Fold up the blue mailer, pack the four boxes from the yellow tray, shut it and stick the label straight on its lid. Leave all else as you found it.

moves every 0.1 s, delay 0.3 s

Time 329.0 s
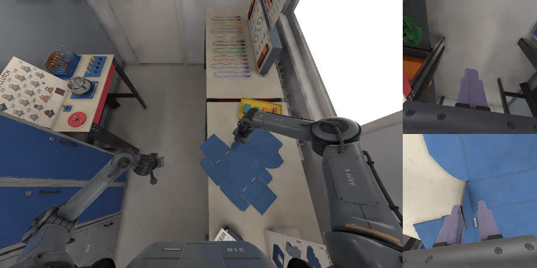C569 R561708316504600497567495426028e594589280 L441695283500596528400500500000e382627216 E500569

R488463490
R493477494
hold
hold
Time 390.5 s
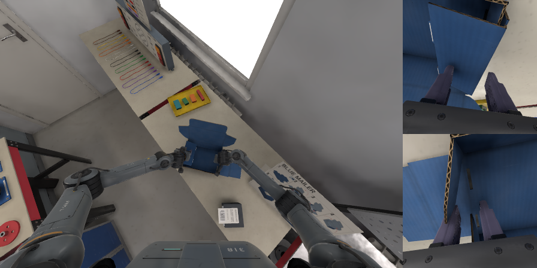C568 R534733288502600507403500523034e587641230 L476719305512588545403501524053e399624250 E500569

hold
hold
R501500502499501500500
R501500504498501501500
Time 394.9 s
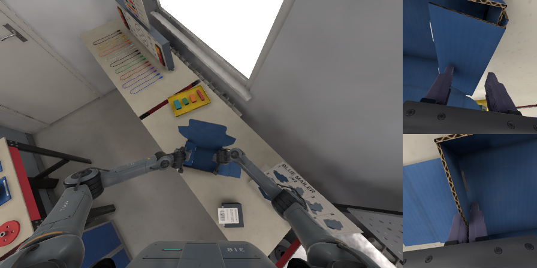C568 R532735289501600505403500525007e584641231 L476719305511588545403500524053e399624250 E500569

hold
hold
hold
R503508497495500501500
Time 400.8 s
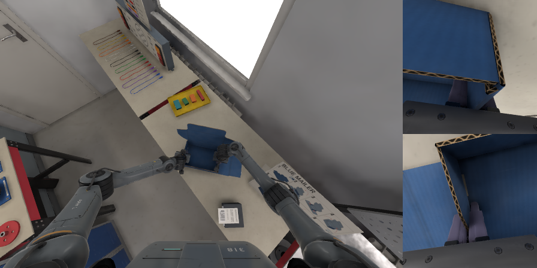C568 R532738288498600490403500524007e577641236 L473734305507588546402497520013e406628250 E500569

L500500500500500500500
hold
hold
hold
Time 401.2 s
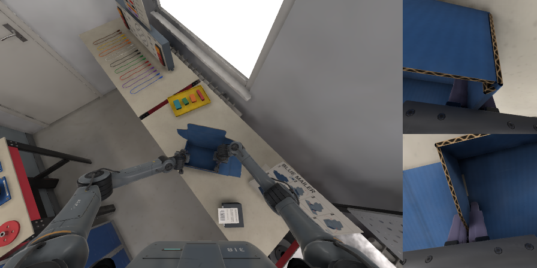C568 R532737288498600490403500524007e577641236 L473734305508589546402498521013e405628250 E500569

hold
L499500500500499501510
L499500500501499501503
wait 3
L500501499
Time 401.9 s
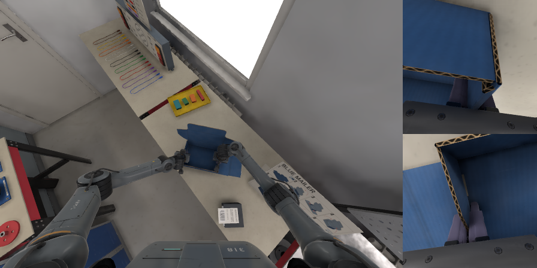C568 R532738288497600490403500524007e577641236 L473734305509589545402499522012e405628249 E500569

hold
hold
L497509500500499502504
L495516502501499504500
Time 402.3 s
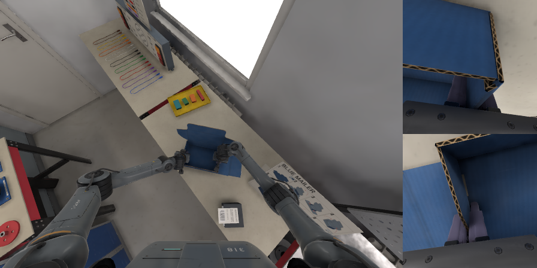C568 R532738288498600490403500524007e576641236 L473734305508588546402498521016e405628249 E500569

L495515502501498505500
L494514503502498505500
L496513503
hold
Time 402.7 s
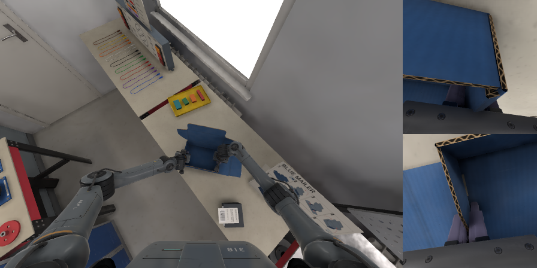C568 R532738289498600490403500524007e577641237 L473735305505589546402495520020e407629249 E500569

hold
hold
hold
L497512503503499501494
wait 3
L497512504
hold
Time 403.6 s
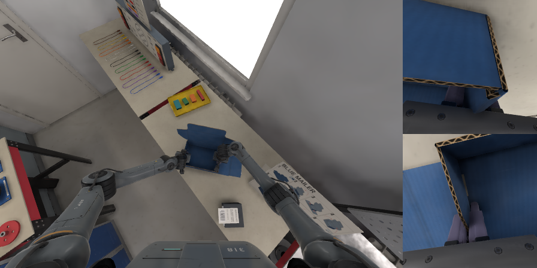C568 R532738289498600490403500524007e577641236 L472735305502589545402493519020e408629249 E500569

hold
L495512504504498503494
hold
L495512504504498503494
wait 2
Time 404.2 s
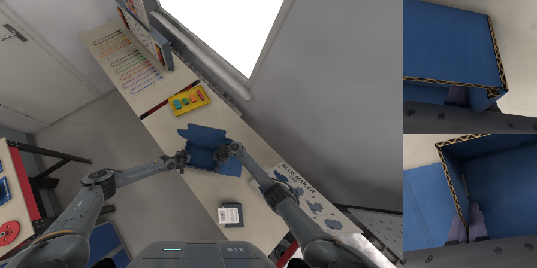C568 R532738289498600490403500524007e577641236 L473736305504590544402494520016e408629249 E500569

L495510504504498502490
L496509503504499501500
L497507503504499501493
L497506503504500500493
L498504502504500500493
L498502502504501500500
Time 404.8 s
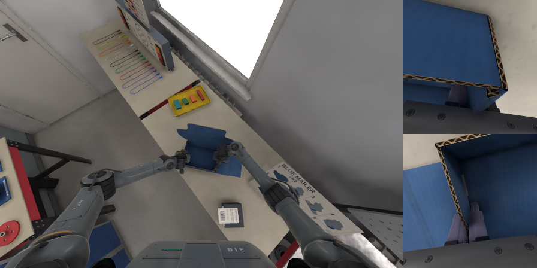C568 R532738289498600490403500524007e576641236 L473735305505590544402495520014e407629249 E500569

L498501502503501499500
L498499502503501499500
L498499502
hold
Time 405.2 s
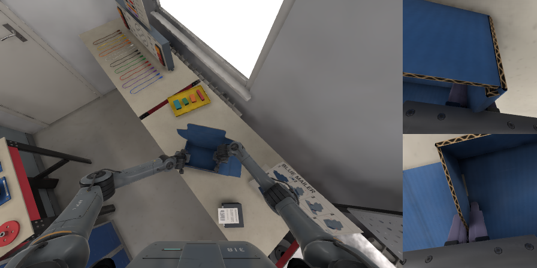C568 R532737288498600490403500524007e576641236 L473735305506590543402497520014e407629249 E500569

hold
L498502502504501500500
L498504501503501499500
L498505501
L499507501503501499500
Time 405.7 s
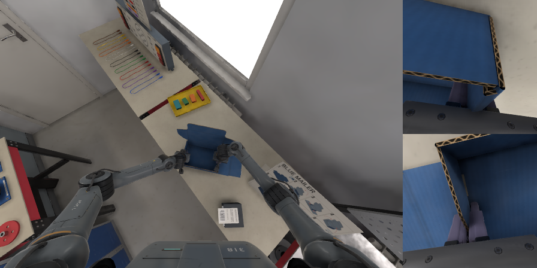C568 R532738289498599490403500524007e576641236 L473735305508590543402499521013e406629249 E500569

L499509501
L499511501503501499500
hold
hold
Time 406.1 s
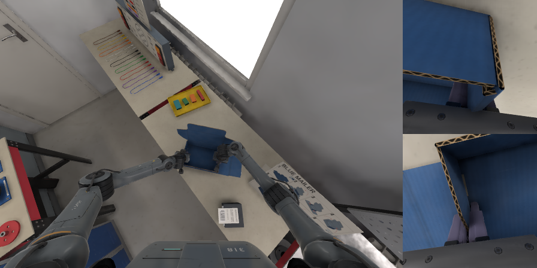C568 R532738289498599490403500524007e576641237 L473735305509590543402500521013e406629249 E500569

hold
L499511501503501499507
L499512501
hold
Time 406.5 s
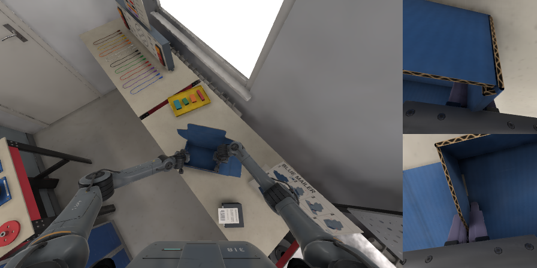C568 R532738289498599490403500524007e577641236 L473735305509590543402500521013e406629249 E500569

hold
hold
L499512500
hold
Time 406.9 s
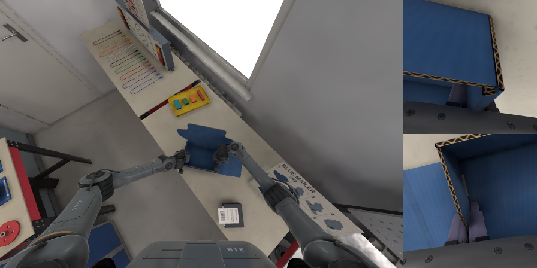C568 R532738289498599490403500524007e577641236 L473735305510590543402500521013e406629249 E500569

hold
hold
hold
L501500499500500500500
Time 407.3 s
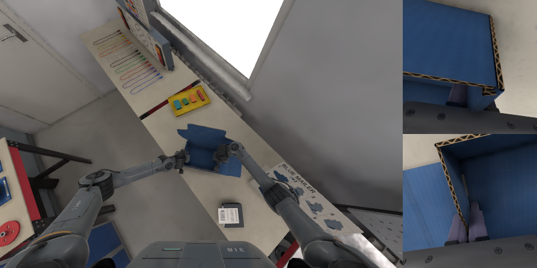C568 R532738288498600490403500524007e577641236 L473735305510590543402500521013e406629249 E500569

hold
L501501500501500500507
hold
L500500499500500500500
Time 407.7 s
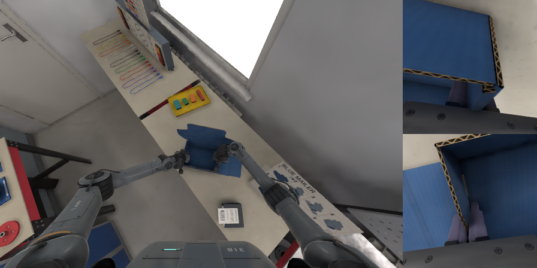C568 R532737288498600490403500524007e576641236 L473735305509590542402500521014e406629249 E500569

hold
hold
hold
L501507501502501498510
L501512502504502497508
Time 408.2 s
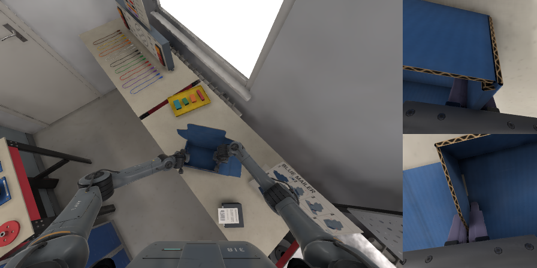C568 R532738289498600490403500524007e576641236 L473735305509590542402500521014e406629249 E500569

L498512501
L497512501
hold
L497512501503500500500
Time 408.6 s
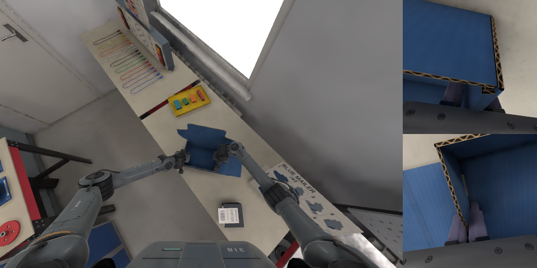C568 R532738289498600490403500524007e577641237 L474736305512589543403502523024e406629248 E500569

hold
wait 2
R501501500504499499500 L497509501
R500496501510498498519 L497506501
R499495501510498498500 L497503501
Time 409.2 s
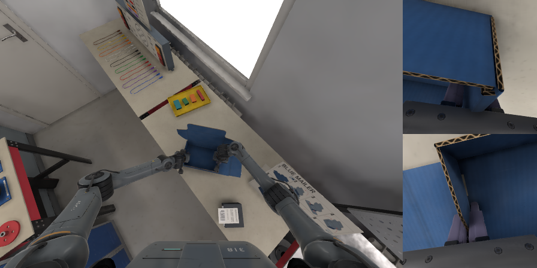C568 R532738289498600490403500524007e577641236 L474736305512590542403502523021e406629248 E500569

L498501501
L498499502
R500500501502500500500 L499498501
L499498500
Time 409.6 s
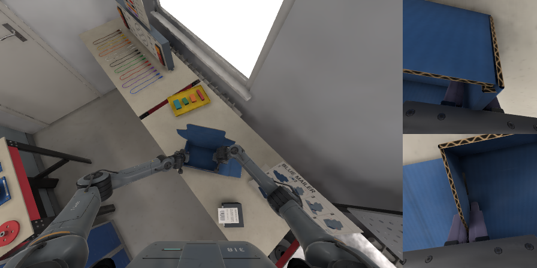C568 R532736288500600498402501522007e580641234 L473735305512589543403502523021e405628248 E500569

hold
hold
hold
hold
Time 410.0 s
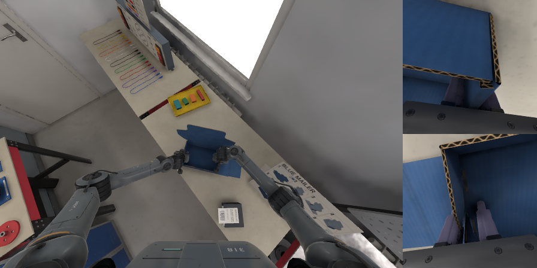C568 R532736289500600500402500522026e581641233 L473734305512589545403502523021e404628248 E500569

L500501501
L501501502
hold
L500500501
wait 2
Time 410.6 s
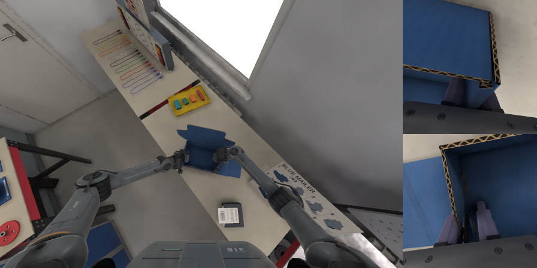C568 R532736289500600500402500522026e581641233 L473734306512589545403502523021e404628248 E500569

R501481500503501499500 L501502501500501501500
R502461500507502499500 L502504502501501502478
R505451501509501500500 L503503502501501501500
R510453502509500501474 L500502501
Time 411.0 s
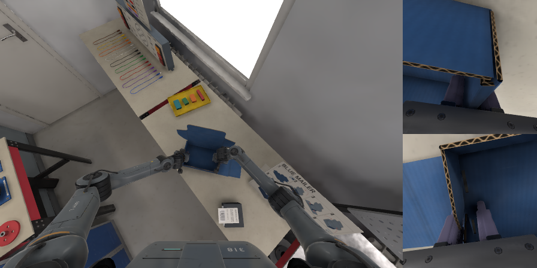C568 R532736289500600500402500522026e581641233 L473734306512589545403502523021e404628248 E500569

R524473500505500503500e523497486 L493502502
R537497496499500504500e527493490 L488501503
R542513494496500503500 L484501504
R538520492496500502500 L483502505
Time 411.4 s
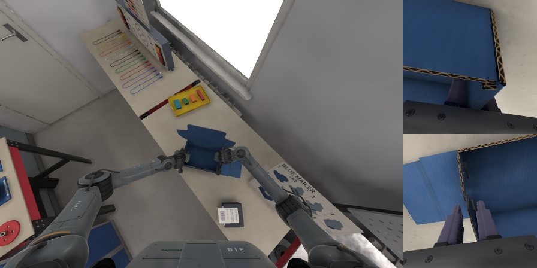C568 R533717289500599512403497523026e588642224 L473735306511589545403500524014e405628249 E500569

R536525492497500500500 L483502504e493495501
R536527492497500500500 L485503503
R535528492497500500500 L489506502
R532526492497500500500 L495509501
